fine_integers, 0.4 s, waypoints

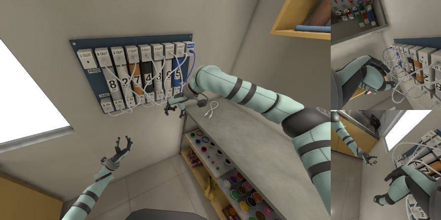R 455 -5 1178, -1 1 -100, 21 98 0, 31, tips 13 9 104, 13 69 105, 5 36 62. L 428 254 1018, 55 3 84, -45 85 26, 25, tips 13 -20 105, 18 -58 105, 3 -58 105. Base. Head 4 38. Camera 93 7 1504, 77 5 -64, 7 -100 0
45538,-550,117837,-3328,-31088,-91,3105,1276,906,10423,1256,6912,10521,526,3629,6190,42801,25423,101764,1295,5711,5457,2546,1260,-2004,10476,1801,-5796,10526,317,-5823,10503,0,0,0,692,6619

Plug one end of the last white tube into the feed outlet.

45579,-555,117821,-3334,-31083,-105,3148,1282,889,10493,1319,6945,10532,527,3628,6119,40901,24509,101679,1340,5592,5385,2562,1290,-2009,10470,1799,-5837,10528,323,-5815,10515,-4,9,2,694,6624
